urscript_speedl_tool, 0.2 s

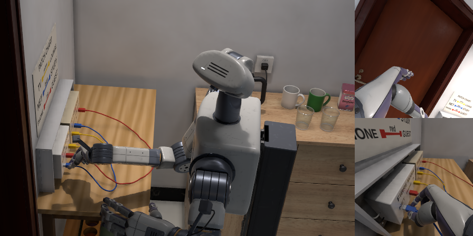R -299 1329 1636, -62 78 3, 4 -1 100, 3, tips 15 34 124, 16 58 125, 7 45 63, -11 43 56, -22 42 51. L -42 886 953, -41 24 88, 89 32 33, 96, tips 15 12 123, 21 -106 124, 4 -106 125, -13 -107 122, -28 -104 102. Camera 1421, 4 55 83, 100 -8 0

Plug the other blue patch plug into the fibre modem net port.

speedl(in_tool([0.010, -0.006, 0.006, 0.00, 0.00, 0.00]), a=5) # right
rq_move(255) # right
set_thumb([0.006, 0.049, -0.029]) # right
set_index([0.008, -0.039, -0.025]) # right
set_middle([0.000, 0.000, 0.006]) # right
set_ring([0.001, -0.002, 0.006]) # right
set_little([0.000, 0.000, 0.000]) # right
speedl(in_tool([0.000, 0.000, 0.000, 0.00, 0.00, 0.00]), a=5) # left
rq_move(0) # left
set_thumb([0.000, 0.000, 0.000]) # left
set_index([0.000, 0.000, 0.000]) # left
set_middle([0.000, 0.000, 0.000]) # left
set_ring([0.000, 0.000, 0.000]) # left
set_little([0.000, 0.000, 0.000]) # left
